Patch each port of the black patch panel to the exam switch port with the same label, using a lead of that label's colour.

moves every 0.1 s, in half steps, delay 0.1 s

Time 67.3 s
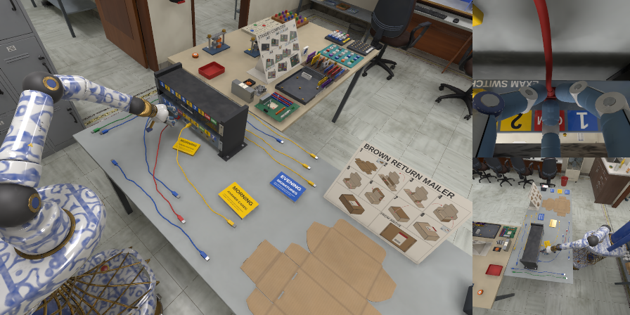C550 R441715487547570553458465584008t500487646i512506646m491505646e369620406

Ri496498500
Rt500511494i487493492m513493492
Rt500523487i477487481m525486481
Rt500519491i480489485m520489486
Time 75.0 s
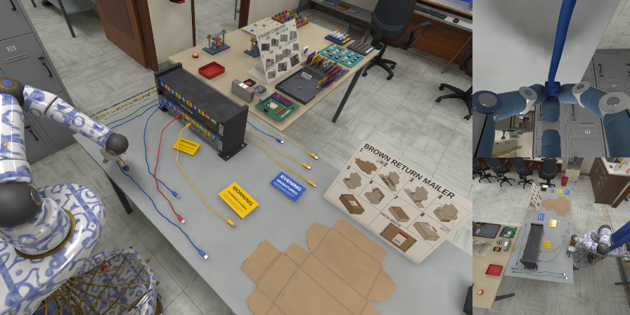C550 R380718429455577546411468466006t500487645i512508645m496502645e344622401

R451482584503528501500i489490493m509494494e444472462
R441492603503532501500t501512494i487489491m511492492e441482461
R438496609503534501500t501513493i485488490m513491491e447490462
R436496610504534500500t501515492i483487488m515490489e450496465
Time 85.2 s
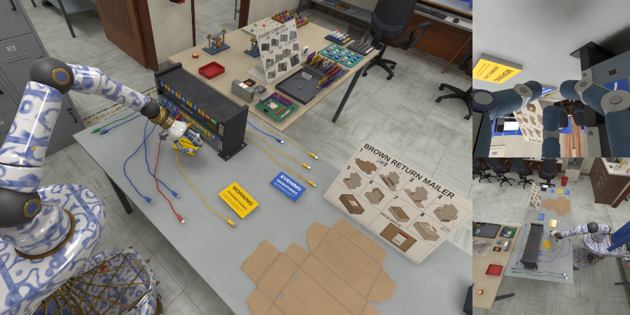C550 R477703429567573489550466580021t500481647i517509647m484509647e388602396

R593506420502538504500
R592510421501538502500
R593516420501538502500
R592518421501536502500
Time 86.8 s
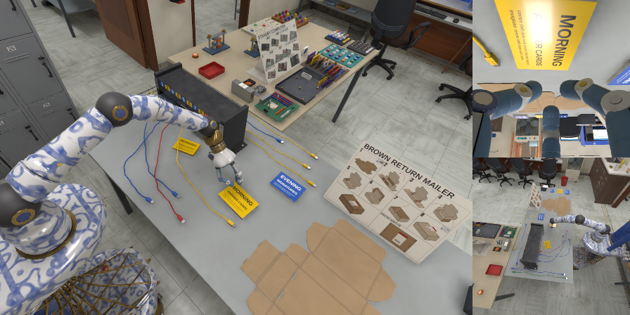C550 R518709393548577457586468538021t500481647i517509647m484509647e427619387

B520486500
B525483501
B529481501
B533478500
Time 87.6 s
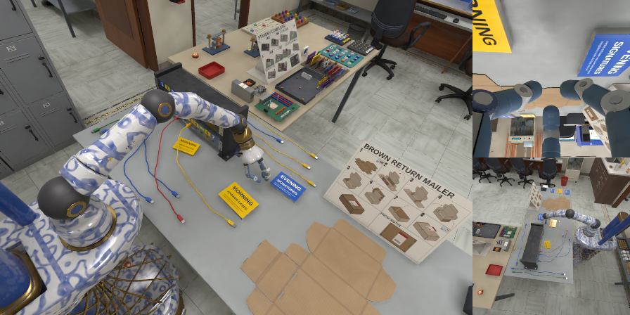C550 R548709400548577457586468539021t500481647i517509647m484509647e454619393

B542471500
B542471500
B541473501
B540474501
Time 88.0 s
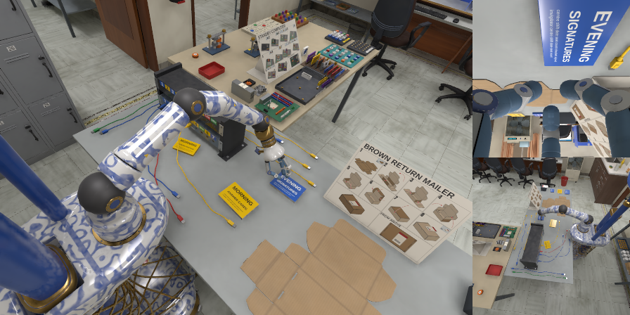C550 R570709405548577457586468539021t500481647i517509647m484509647e476619398

B537475500
B535476500
B532478500
B528481500
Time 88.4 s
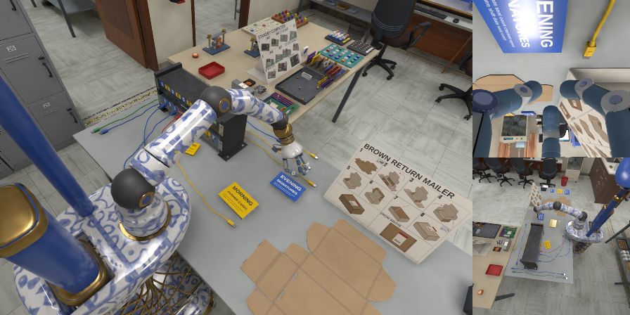C550 R589709409548577457586468539021t500481647i517509647m484509647e495619402

B523484500
B518488501
B514491501
B509494500
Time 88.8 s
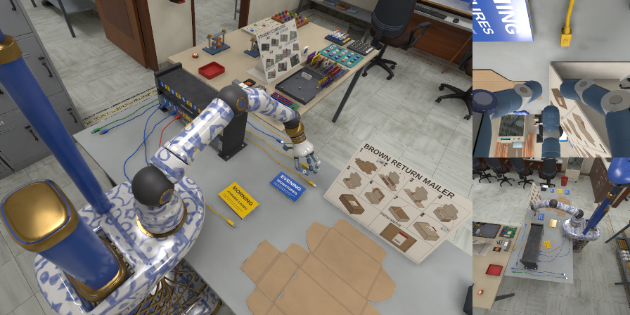C550 R600709412548577457586468539021t500481647i517509647m484509647e508619405

hold
hold
hold
hold
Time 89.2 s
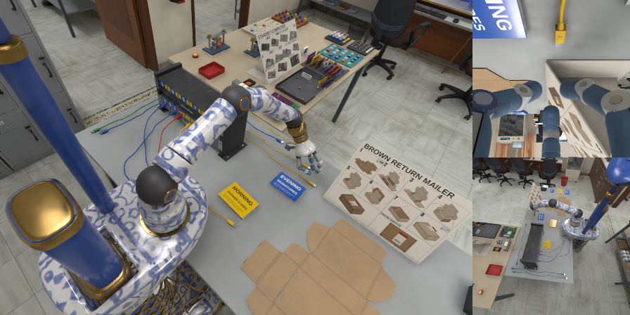C550 R601709412548577457586468539021t500481647i517509647m484509647e510619406

hold
hold
R504504503
R510512506
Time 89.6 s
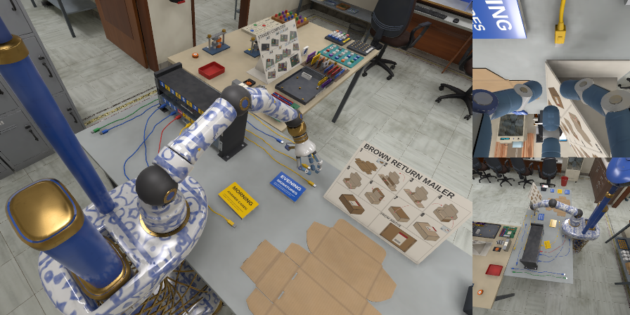C550 R601709412548577457586468539021t500481647i517509647m484509647e510619406

R514526509
R514538511
R511544508
R507546505
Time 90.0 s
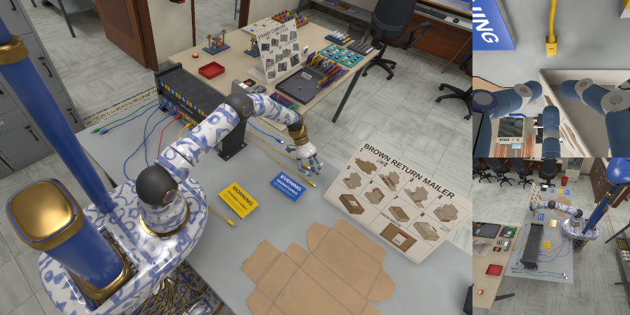C550 R604716414548577457586468539021t500481647i517509647m484509647e513625406

R504534503
R502522499500500500500
hold
R500502500
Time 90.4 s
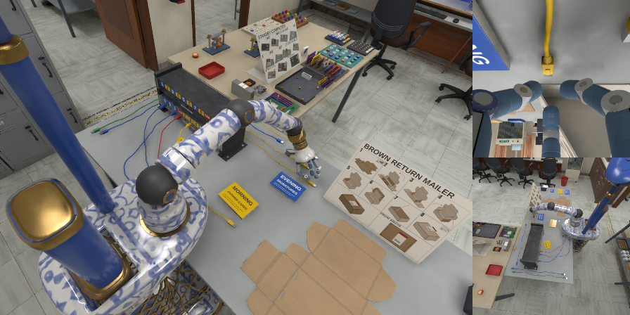C550 R605723414548577457587468539021t500481647i517509647m484509647e515632407

hold
hold
R504506494
R508516489
R511524486
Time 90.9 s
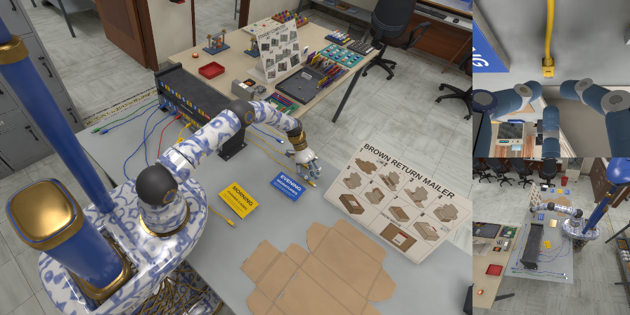C550 R606724414548577457586468539021t500481647i517509647m484509647e515633407

R511528486
R506528490
R503524496
R500518500
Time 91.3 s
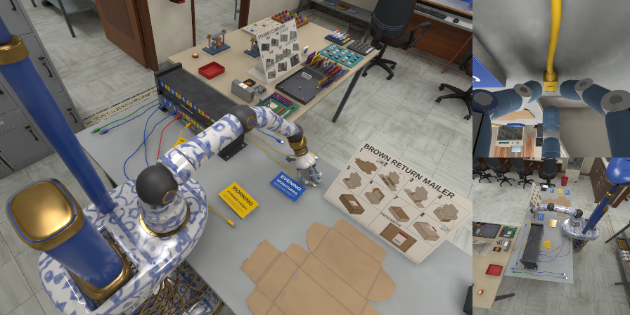C550 R607730411548577457587468539021t500481647i517509647m484509647e517637406

R500512500
hold
hold
Rt500503501i496497500m504498500
hold
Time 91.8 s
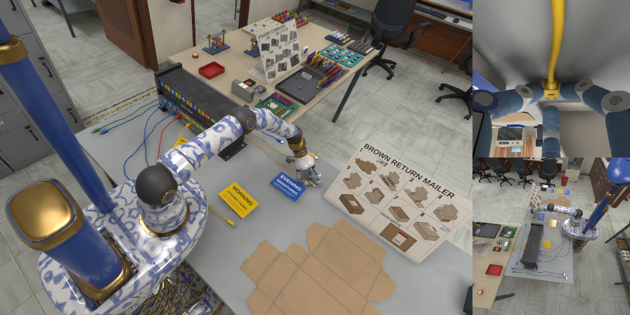C550 R607731411548576457586468539020t500483646i516510647m484509647e517639406

R501506502i496497500m505498500
Rt500497501i501499500m505497500
Rm505497500
Rm505497500
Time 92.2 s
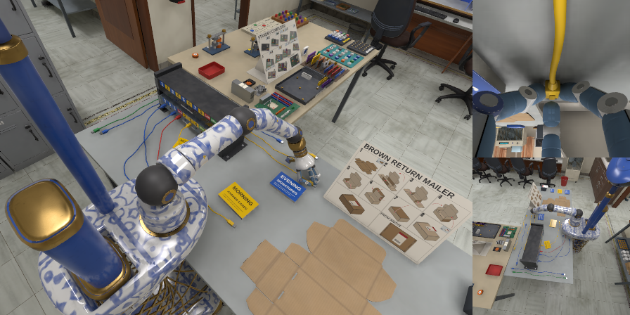C550 R607731411548577457586468539013t500485646i513509647m489506647e517639406

Rm505497500
Ri501499500m505497500
Rt500502499i495496497m505497496
Rt500509496i487491492m512493491
Rt500510495i485491491m513493490
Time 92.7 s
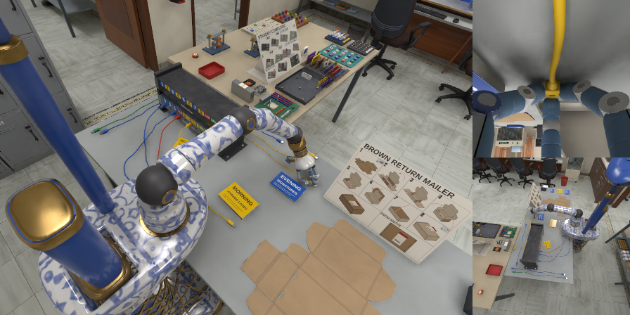C550 R607731411548576457586468539010t500485646i514509647m494504647e517639406

Rt500510496i486491492
R498498501t500510495i486490492m513493491
R498488501t500511495i485490491m514492490
R500474500t500512494i484489490
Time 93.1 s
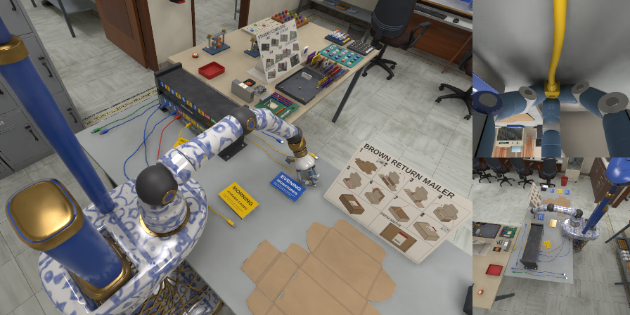C550 R607731411548576457586468539006t500487645i512508645m495503645e517639406

R500464500t500509496i487490493m512493492
R499464498
R500466500t500509495
R500474500t500510495
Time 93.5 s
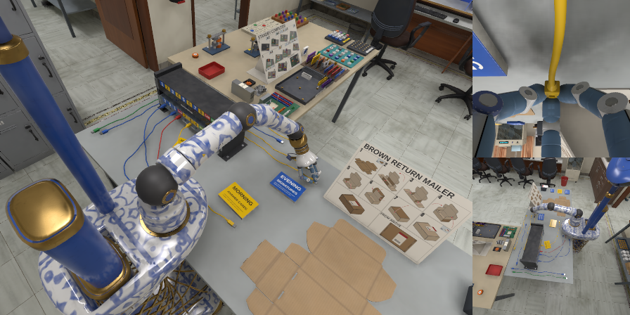C550 R607725412548577457586468539006t500486645i512508646m495503646e516633406

hold
hold
hold
hold
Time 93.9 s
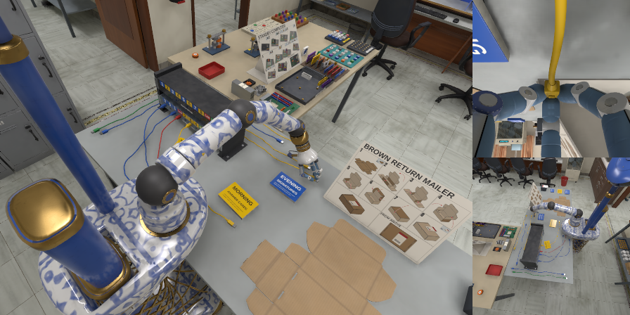C550 R607722412548577457586468539006t500486645i512508646m495503646e516631405

R498494488500504500500
R496486475500510500500
R494474454500518500500i488489492m511493492
R491464435500526500500
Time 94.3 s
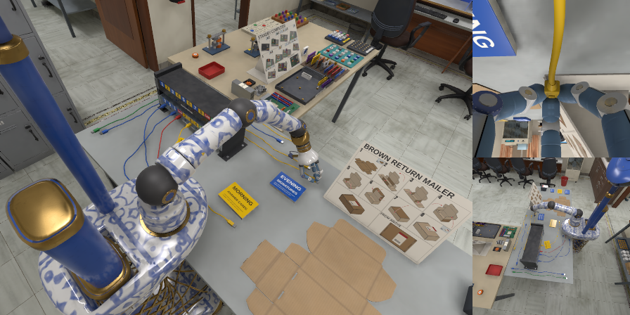C550 R607720408546577455588468534006t500486645i512508646m495503646e516630405

R491458421500532500500
R490456415500534500500t500511494i487489491
R493460412500534500500t500513493i485488489m514492490
R496466410500532500500t500514492i483487488m516491488
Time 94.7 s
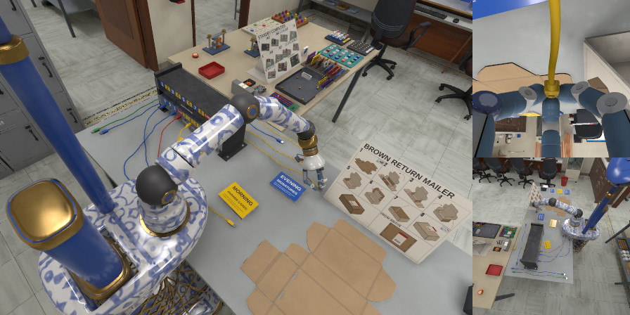C550 R604711390534577446594467513006t500486645i512508646m495503646e517622401

R504480408498530501500t500513493i485488490m514492490
R512492406498526501500t500510495i489489493m510494493
R519500402500524500500
R522504403500524500500
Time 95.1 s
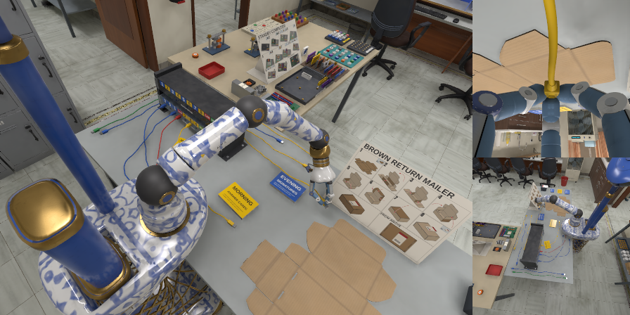C550 R605707370522576439594468493006t500486645i512508646m495503645e522619394

R520506409500522500500i488489492
R520506420500518500500
R513504442500514500500
R508502462500508500500
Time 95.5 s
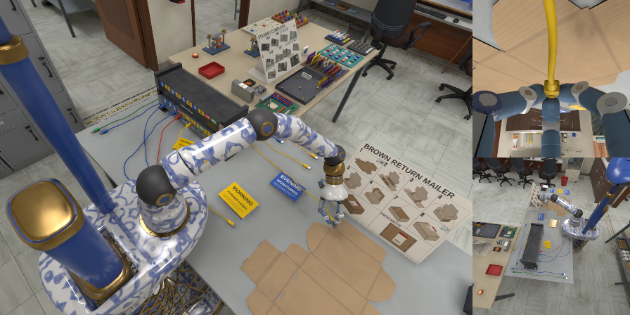C550 R609708351512577437592468478006t500486645i512508646m495503645e529622385

R504500482
hold
hold
hold
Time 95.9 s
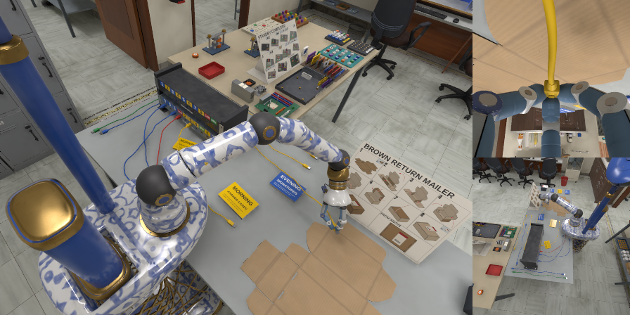C550 R610709348511577437592468476006t500486645i512508646m495503645e531623382

hold
R500500500500502500500 B496500500
B485500500
B469500501
R496496497 B456500501
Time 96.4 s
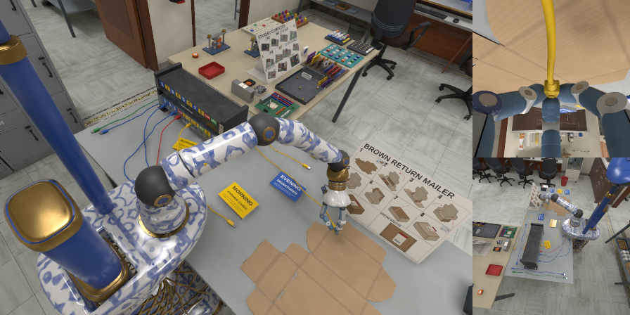C550 R609709346510577436592468476006t500486645i512508646m495503645e529624380

Rt500511494i489488492 B447500501
B447500501
Rm509494494 B451500502
B460500501
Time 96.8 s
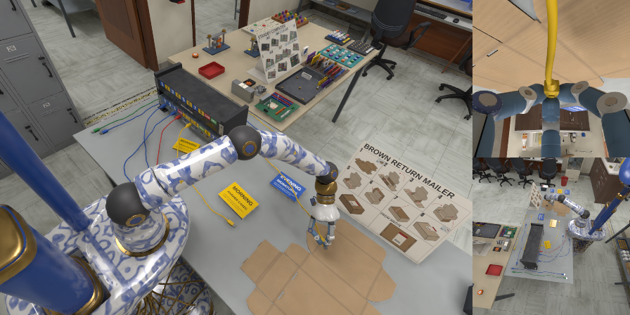C550 R594709331510577437592468476006t500486645i512507646m495502645e515624365

B474500501
hold
hold
hold
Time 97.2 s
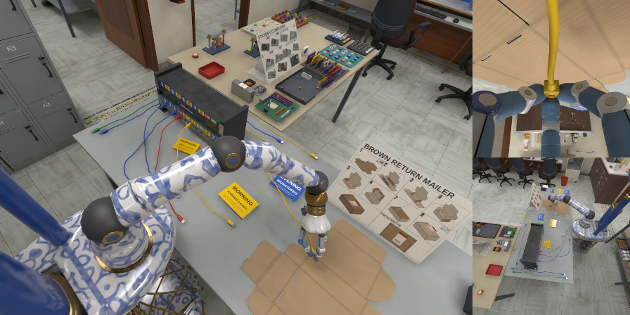C550 R585708322511577437592468476006t500486645i512507646m495502645e506624356

hold
hold
hold
hold
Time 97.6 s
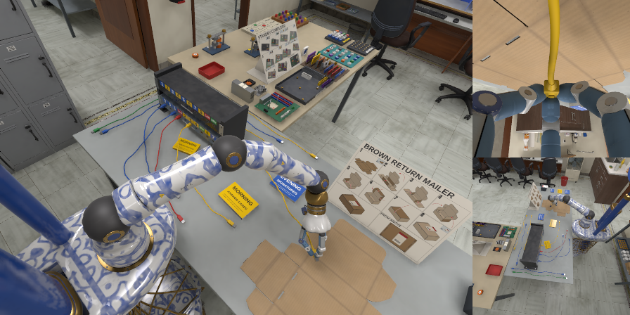C550 R586709323511577437592468476006t500486645i512507646m495502645e507624357

hold
R487504496500504500500
R470508489500508500500t501512494m508494495
R444514479500512500500
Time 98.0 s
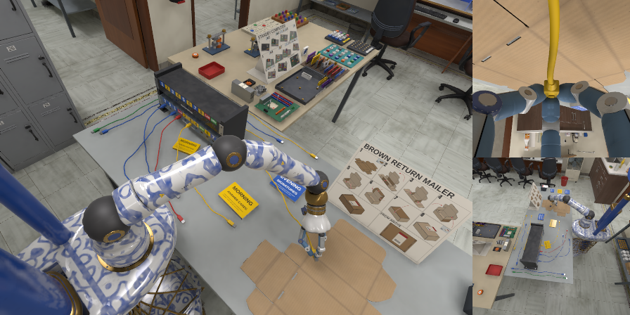C550 R585709323510577437591468475006t500486645i512507646m495502645e506623357

R423520472500518500500
R410522469500522500500t501513493i488487491m509494494
R409524467501524502500t501514493i486486490m511492492
R407524467501524502500t501516491i484485488m513491490
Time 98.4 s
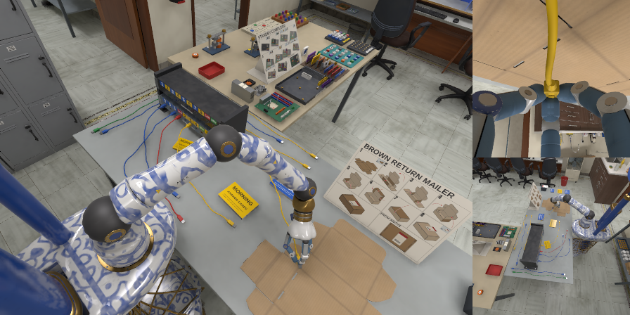C550 R569713317503577436588467464006t500486645i512507646m495502646e502617360

R406524465501524502500t501517491i483484487m514491489
R407524467500524500500t501517491
R409524467500524500500t501516491m514491490
R409524467501522502500
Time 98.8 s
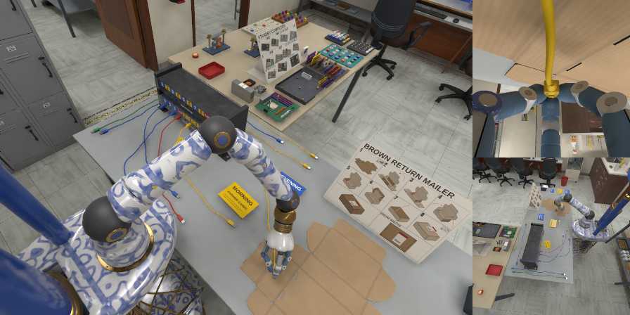C550 R549718310491577437580467450006t500487645i512507646m495502646e498612362

R409526467501522502500
R417526468499522503500
R426526473499520503500
R440528479500516500500
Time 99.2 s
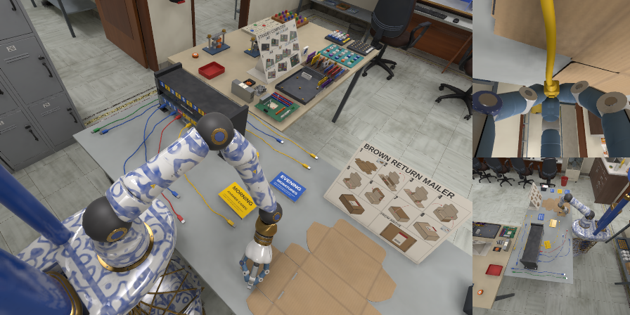C550 R529724303481577439571468437005t500487645i512507646m496502646e497611363

R453528483500512500500t501514493i486486490m510493493
R474520489t501512494i487487491m507495495
R489512496501502502500t501512494i488488492m506495496
R497506499t501513493
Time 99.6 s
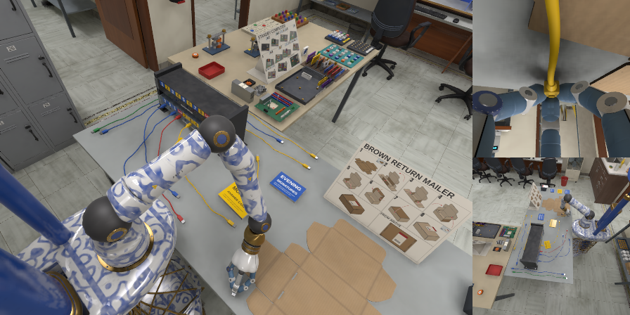C550 R519729299476576440565467432006t500486645i512507646m495502646e498613363

R500502500t501513493
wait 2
Rt500506497i494493496m503498498
Rt500500501i499500500m501500500
Rt500499500i501500500m499501500
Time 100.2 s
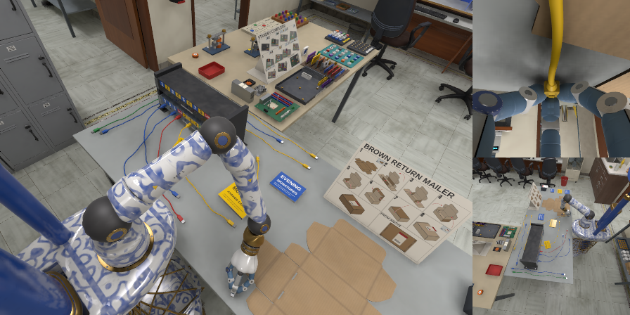C550 R518730299475576441565468431006t500486645i512508646m495502646e499614363

Rt500499500i501501500m498501500
Rt500498499i502501500m497501500
Rt500498499i502501499m497502500
Rt500497499i503501499
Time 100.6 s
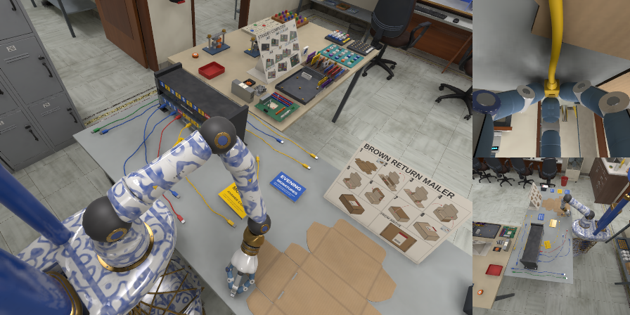C550 R519730299475577441565468431010t500484646i514509647m494503646e499614362

Rt500498500i502500500m496503500
Rt500499501i501500500m492505500
Ri500500501
R500492500t500500501
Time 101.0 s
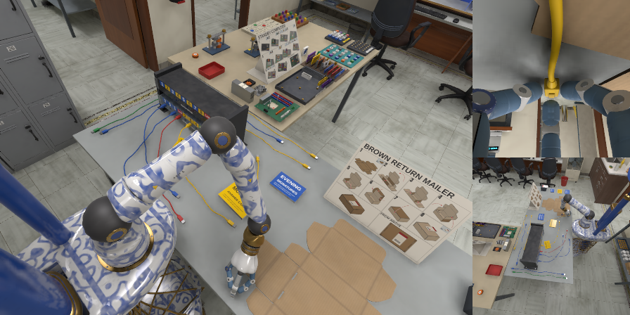C550 R519730299475577441565468431017t500481645i517510646m490506646e499614362

R500476500m497502501
R502466504
R505464513
R505474515
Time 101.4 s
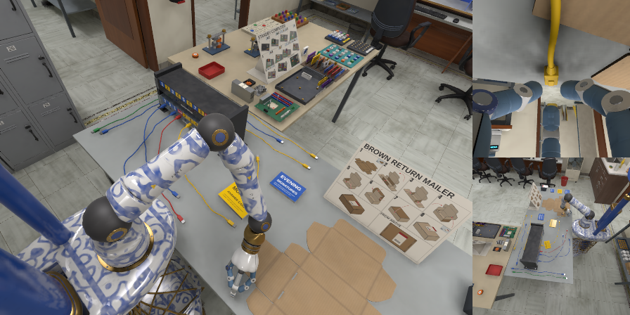C550 R519726299475577441565468431021t500481646i516510647m484509646e497610362

hold
hold
R500500500
hold
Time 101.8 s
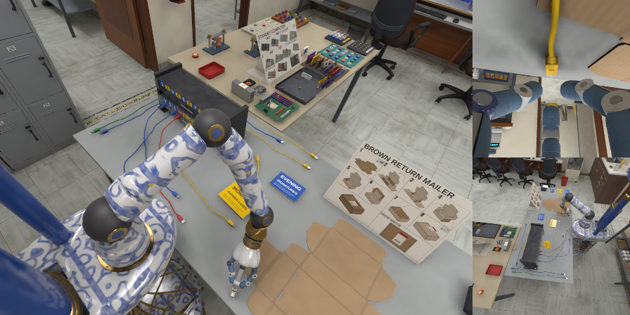C550 R520723301475577441565468431022t500481646i516510647m484509647e495608363

R499496503500496500500
R502492508500490500500
R504486525500478500500
R507484548500462500500
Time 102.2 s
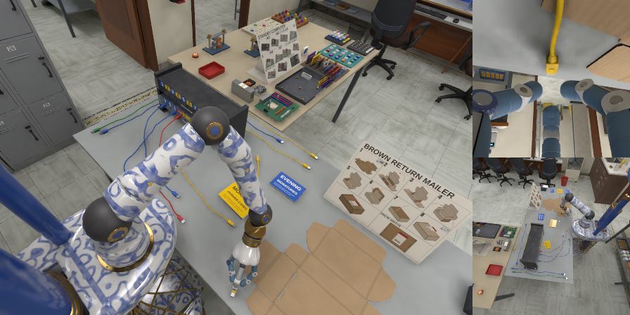C550 R520721303478577439569468435022t500481646i516510647m484509647e494607363

R509486567500450500500
R512490581500444500500
R513494588500442500500
R515496591499438498500
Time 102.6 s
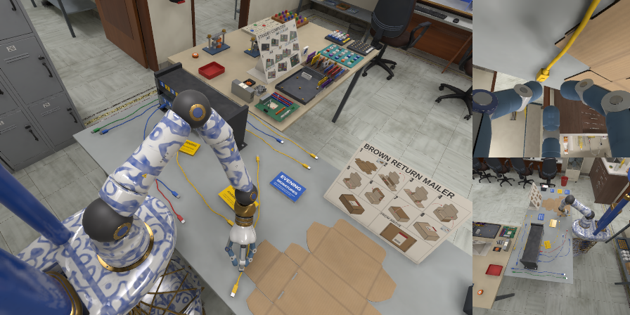C550 R523719318503577436588468466021t500481646i516510647m484509647e482603373

R516496593499438498500
R515494596500438500500
R513494592500438500500
R515496591500438500500
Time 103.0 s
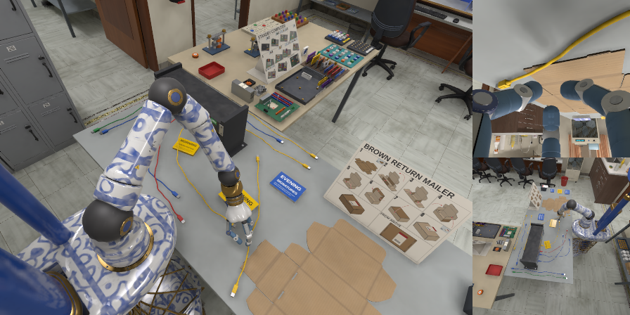C550 R527718338531577444594468509021t500481646i516510647m484509647e465602383

R516496593500438500500
R515494591500438500500
R516494588502438499500
R517496590502438499500
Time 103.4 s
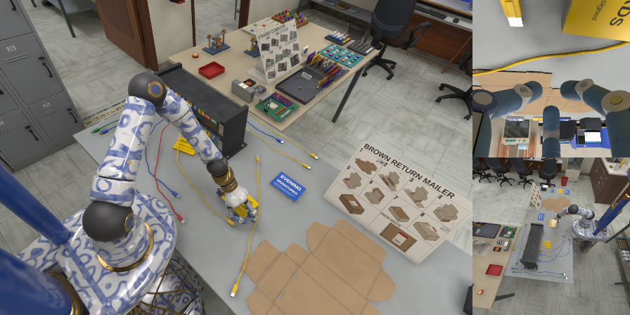C550 R531717359553577464580468551021t500481646i516510647m484509647e451603389

R517496588499438498500
R517494586499440498500e443548529
R517494586502440499500
R519494587502438499500
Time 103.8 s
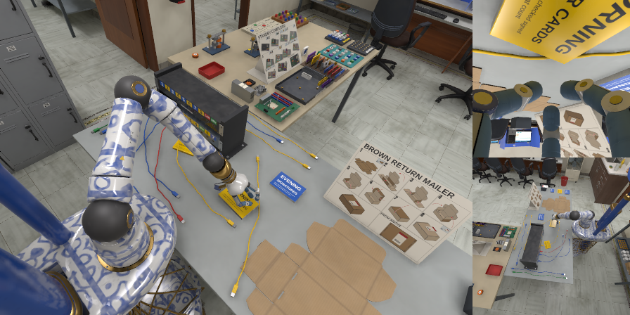C550 R535716379564577491549469581021t500481646i516510647m484509647e439610395

R521494590502436499500
R521494590502436499500
R522494588502438499500
R523494589502438499500e532534511
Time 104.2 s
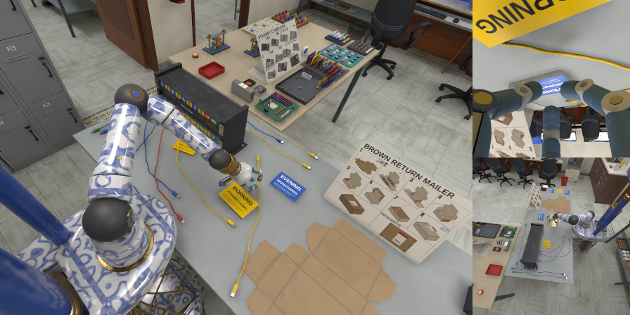C550 R539715400560577521507468595021t500481646i516510647m484509647e435620399

R524494591502436499500e540532509
R523494589502436499500e554528504
R525494588502438499500e564524499
R526494588502438499500e569520494
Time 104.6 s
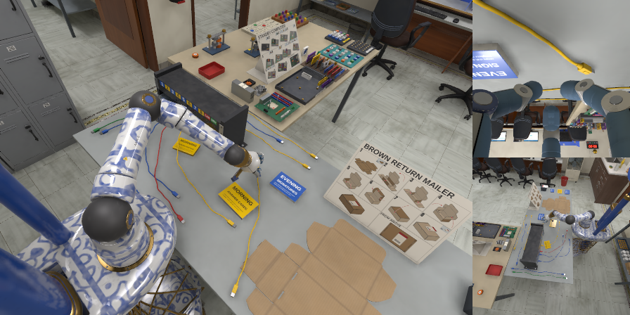C550 R543714420544577546463468587021t500481646i516510647m484509647e443626401

R524498582502438499500e574528492
R523506571502442499500
R519520551502448499500
R514536531503452501500
